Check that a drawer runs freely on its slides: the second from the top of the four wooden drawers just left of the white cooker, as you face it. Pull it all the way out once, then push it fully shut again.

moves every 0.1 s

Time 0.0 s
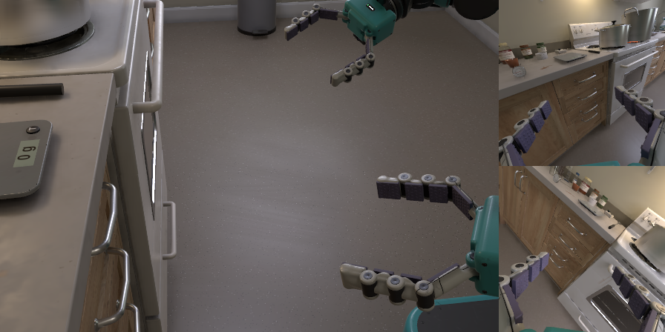C536 R527595464419534452442467574116e629497478 L530589349412522543542490590116e636501358

R501498500 L501498500
R501501500e498503500 L501501500
R501507500e498510500 L501507500e499510499
R501514501e498516501 L501514501e499516499
R500516501e498518500 L501515501e499518500
R501510501e498513500 L501510501e499512500
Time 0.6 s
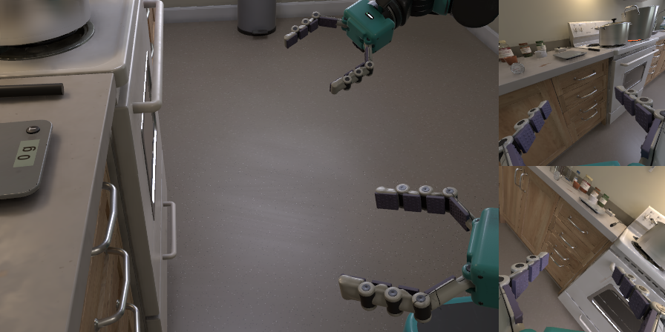C536 R527600464419534452442467574116e629501478 L530594349413522543542490590116e636506358

hold
hold
R501499500
hold
hold
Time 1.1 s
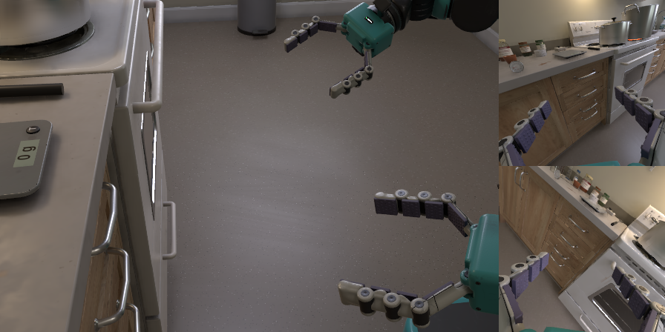C536 R527601464419534452442467574116e630502478 L530595349413522543542490590116e636507358

R493504491504499500488
R484511481509497500477
R473519470514495499500
R467524464517494499476
R465526460519494499500
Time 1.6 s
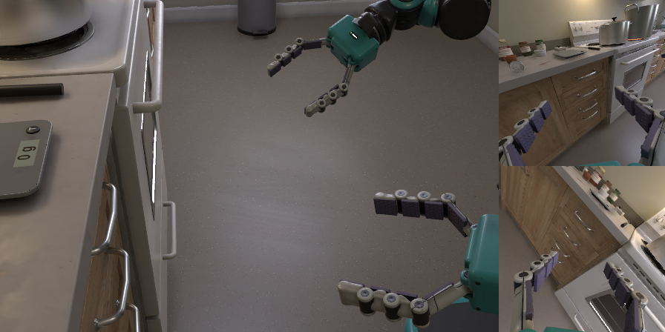C536 R518608455422541453438457566082e623505475 L530595349413522543542490590116e636507358

R464526458520494499487
R464526458521493499500 L501498500
R464526458520493499488
R464527459520493499500
R464527458520493499488
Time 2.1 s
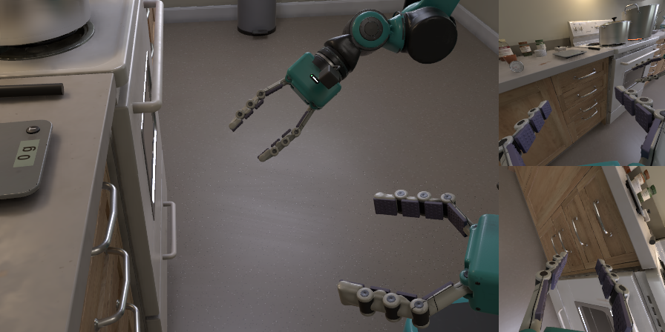C536 R502620436427556461431441543058e610511466 L530595349413523543542490590116e636507358

R463527459520494499500
R463526459520494499488
R463526459520494499500
R463526459520493499500
R463526459520493499500
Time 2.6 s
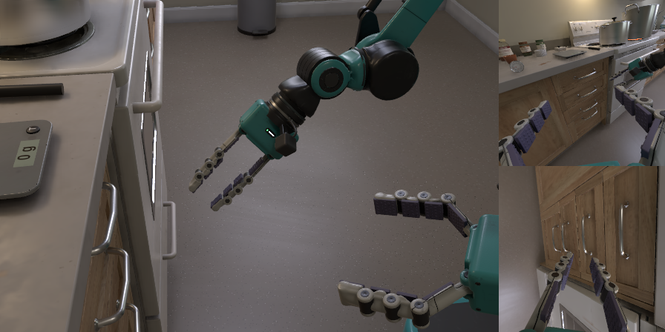C536 R484633417432568473427433515035e597522453 L530595349412522543542490590116e636507359

R464526460520494499500
R468523464518494500500
R473519470515495500500
R483511482509497500500
R493504492504499500500
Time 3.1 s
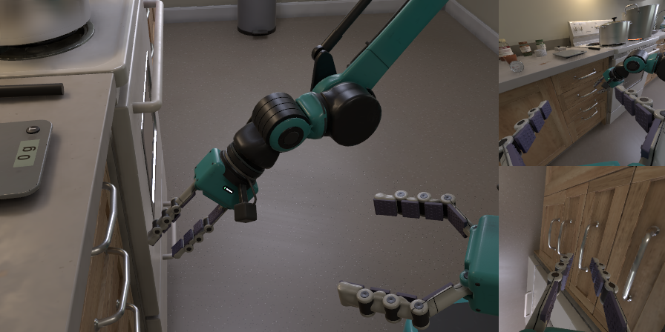C536 R470644402434574486426433492035e588537442 L530595349413522543542490590116e636507359

hold
hold
hold
hold
hold
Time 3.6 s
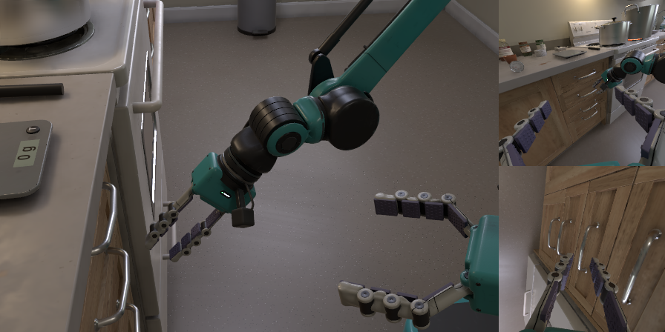C536 R470644401434574486426433491035e588538442 L530595349413522543542490590116e636507358

hold
R501497502
hold
hold
R500498501
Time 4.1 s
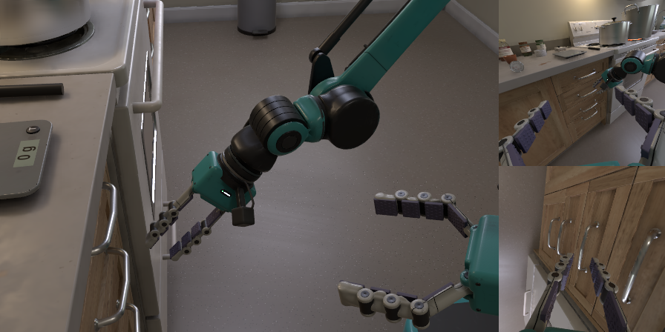C536 R470644401434574486426433491035e588537442 L530595349413522543542490590116e636507358

hold
hold
R488512499
R475526497
R465537495
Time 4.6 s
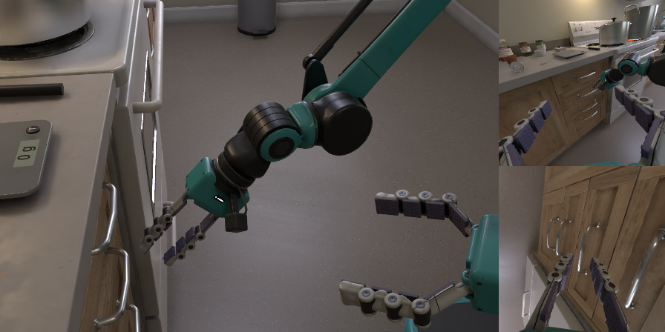C536 R468646401434574486426433491035e585542441 L530595349412522543542490590116e636507358

R465538495
R472531496
R480522497
R488513498
R493507499
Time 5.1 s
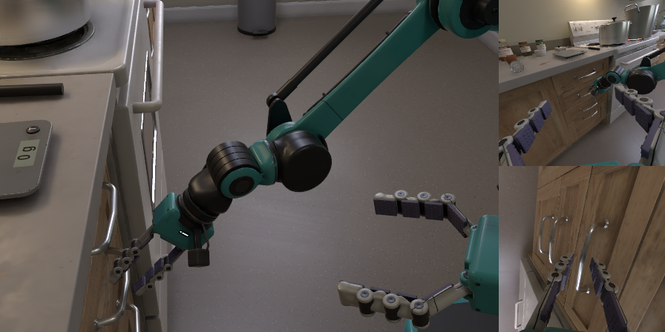C536 R454662399435574487426433491035e578560439 L530595349413522543542490590116e636507359

R496503500
hold
hold
R501498500500500500465
hold
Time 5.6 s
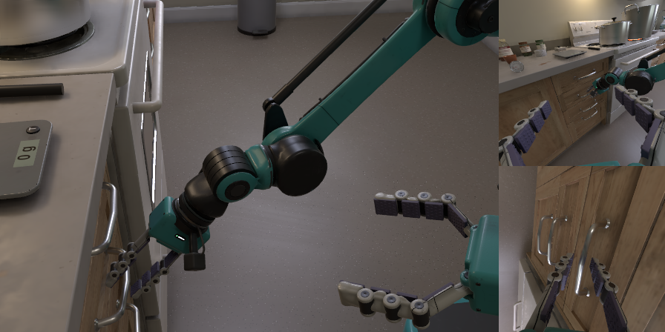C536 R453663399434574487426433491035e577562439 L530595349413522543542490590116e636507358

hold
hold
hold
hold
hold
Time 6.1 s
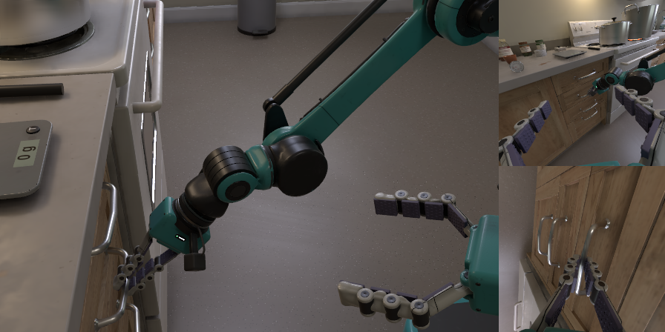C536 R453663399434574487426433491011e577562439 L530595349413522543542490590116e636507358

hold
hold
hold
hold
hold
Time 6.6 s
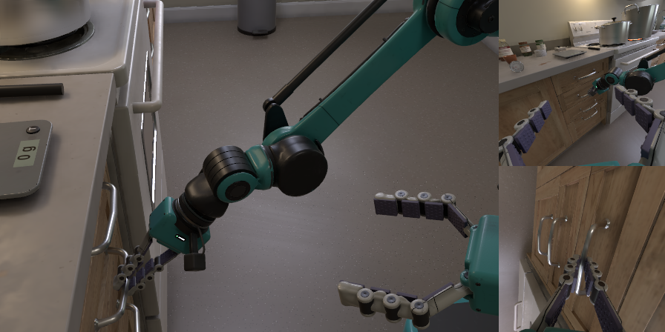C536 R453663399434574487426433492011e577562439 L530595349413522543542490590116e636507358

R513498502
R528498504
R548498506501500498500
R562498508502500497500
R568498509503501495500
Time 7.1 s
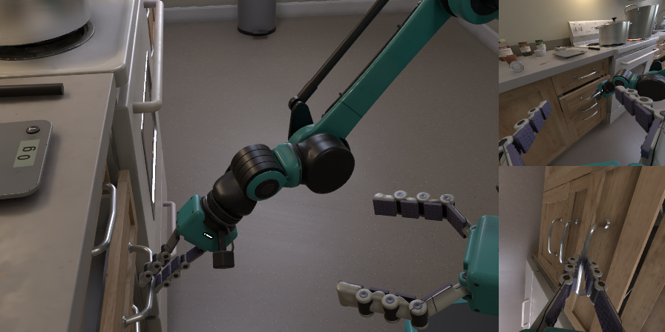C536 R466663400435574487426433492011e581552439 L530595349413522543542490590116e636507358

R569498509504501494500
R568498509505502493500
R569498509506502492500
R569498509507502491500
R569498509507502490500
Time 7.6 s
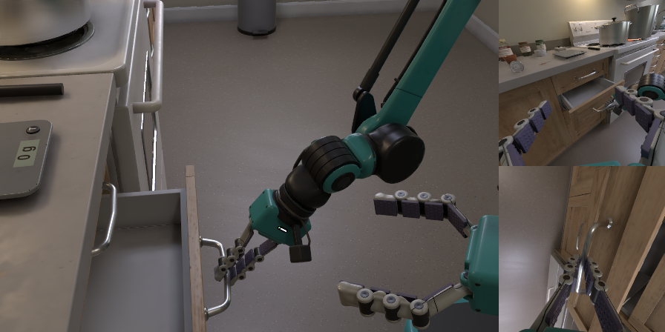C536 R496663404441581494420441491011e590538436 L530595349413522543542490590116e636507358

R569498509507502489500
R570498509508502488500
R570498509509503487500
R570498509510503486500
R569498509510502485500
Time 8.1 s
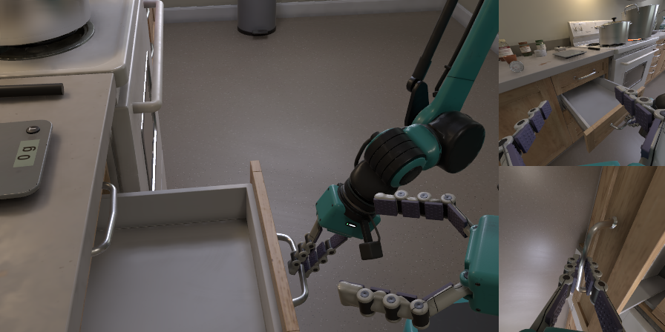C536 R527663408456590507410457490011e600528433 L530595349413522543542490590116e636507358

R570499509511502484500
R570499509512502484500
R570499509513502483500
R569499509513501482500
R567499508513500482500
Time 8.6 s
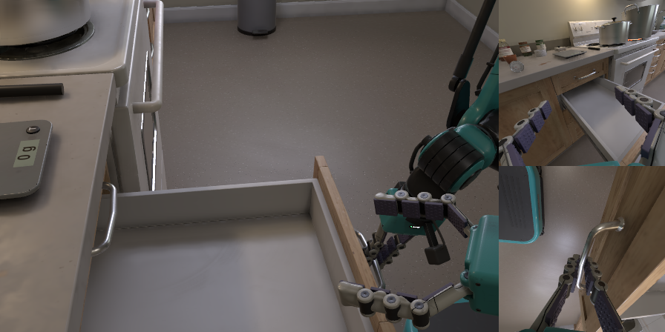C536 R558663411480595525402482489011e609524429 L530595349413522543542490590116e636507358

R560499508512500483500
R552498507511499485500
R540498505509499487500
R531498504507499490500
R522498503504499494500
